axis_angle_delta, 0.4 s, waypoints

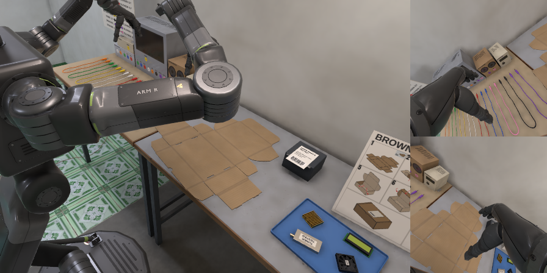R 506 -128 1185, 0 0 -100, 100 0 0, 96, tips 15 -12 123, 21 106 124, 4 106 125, -13 107 122, -28 104 102. L 522 340 1154, 0 1 -100, -100 0 0, 96, tips 15 12 123, 21 -106 124, 4 -106 125, -13 -107 122, -28 -104 102. Base. Camera -89 -728 1555, 58 54 -61, 71 -70 6

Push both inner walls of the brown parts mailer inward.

right position: 0.3 0.2 -0.1; rotation: -0.78 0.49 0.39 0.2
left position: 0.2 0.1 -0.2; rotation: -0.85 0.40 0.34 0.1
base: 0.2 0.6 -0.3
